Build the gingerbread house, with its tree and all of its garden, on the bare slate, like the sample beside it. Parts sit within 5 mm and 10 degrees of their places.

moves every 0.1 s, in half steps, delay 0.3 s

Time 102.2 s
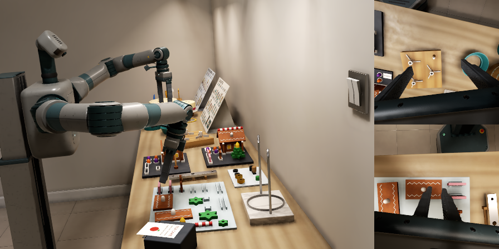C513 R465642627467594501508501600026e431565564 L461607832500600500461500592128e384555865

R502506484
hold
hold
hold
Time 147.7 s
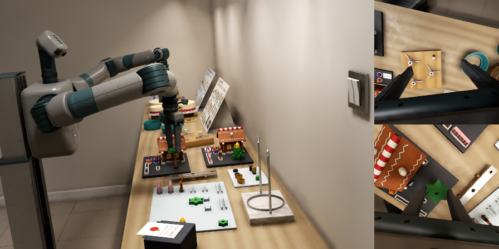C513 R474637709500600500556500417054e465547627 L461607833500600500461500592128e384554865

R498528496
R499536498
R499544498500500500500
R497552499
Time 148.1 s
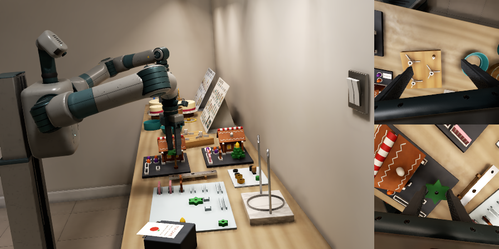C513 R474641708500600500556500417054e465549627 L461607833500600500461500592128e384554865

R497554499
R498546501
R499534498
R499518498e502508506
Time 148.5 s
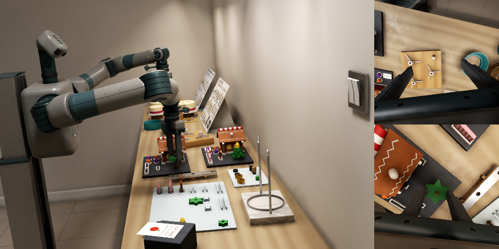C513 R474649708499600500556500417054e467555628 L461607833500600500461500592128e384554865

hold
hold
hold
hold
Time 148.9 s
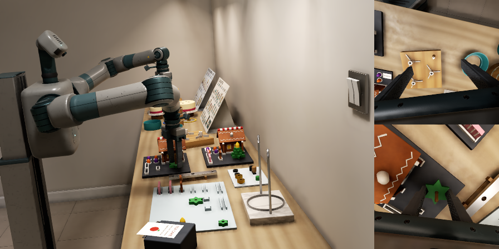C513 R474654709499600500556501417054e467557629 L461607833500600500461500592128e384555865

R497500499500500500508
hold
hold
hold
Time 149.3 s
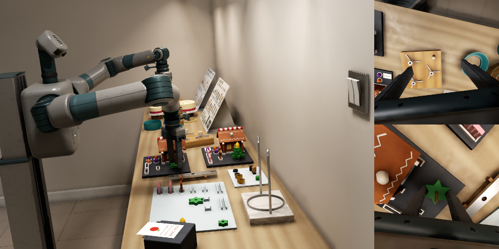C513 R474655709500600500555500417062e467557629 L461607833500600500461500592128e384555865

R499488498
R499474498
R500450494
R499424487
R503410466
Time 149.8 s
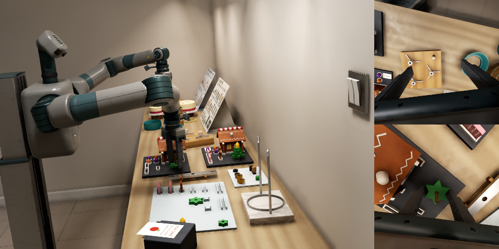C513 R474653709499600500555500417062e467556629 L461607833500600500461500592128e384555865

R510410440
R517424411500502500500
R521442389500504500500e462470403
R523458378
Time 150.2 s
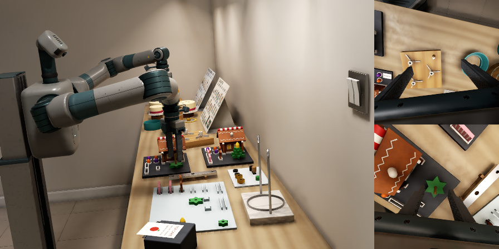C513 R475640704500600500556500417062e464549623 L461607833500600500461500592128e384555865

R524474371498504501500
R524486369
R525496368498504501500
R525502368500504500500
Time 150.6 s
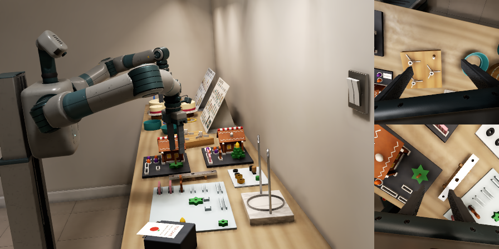C513 R478632687500600501554501416062e457545604 L461607832500600500461500592128e384554865

R525508368e444520406
R525514368499504498500
R526518370
R524524371498504501500
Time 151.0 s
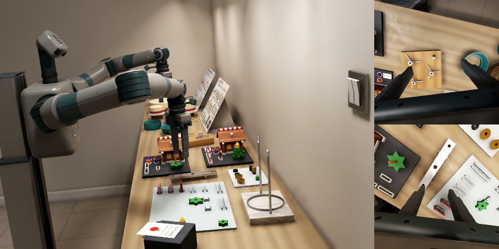C513 R483631665500600501552501415062e447548586 L461607833500600500461500592128e384555865

R522530372498504501500
R523538373e453534444
R523542378499504498500e456532451
R520546392e465530463
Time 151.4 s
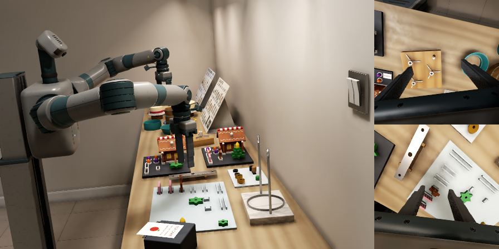C513 R488635642500600501550501414062e437554572 L461607832500600500461500592128e384555865

R516548413e477526475
R510544440e488522486
R505534465
R501522482
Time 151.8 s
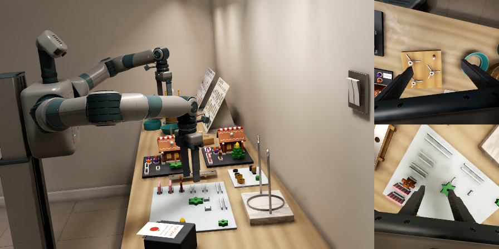C513 R492644620500600500549501413062e430559564 L461607832500600500461500592128e384555865

hold
R499502498500502500500
hold
hold
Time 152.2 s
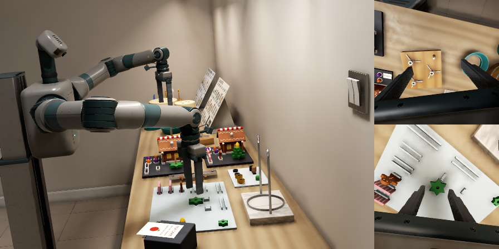C513 R493648616500600500549500413062e429561563 L461607832500600500461500592128e384554865

hold
R498512501
R500524500500498500500
R499540498
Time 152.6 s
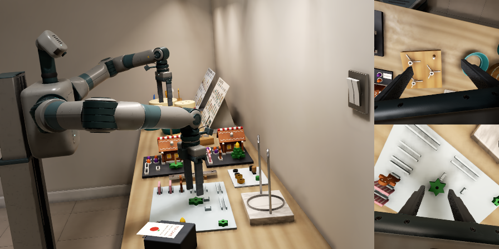C513 R493649615500600500548500412062e429561563 L461607832500600500461500592128e384554865

R499544498
R499540498499498498500
R500528500
hold
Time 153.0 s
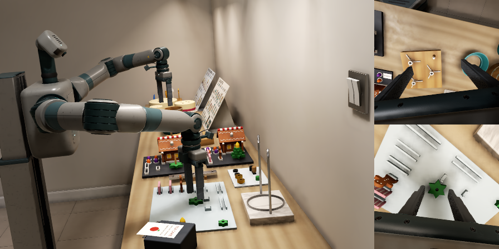C513 R493655615499600500549500413062e430564563 L461607832500600500461500592128e384554865

R498504501500500500500
hold
hold
hold
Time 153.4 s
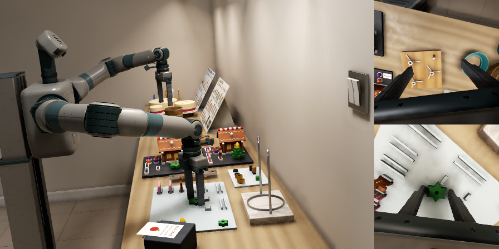C513 R493658615500600500549500413062e430565564 L461607832500600500461500592128e384554865

R499498498
R499498498500500500497
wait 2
R498498501500500500497
hold
R498498501500500500497
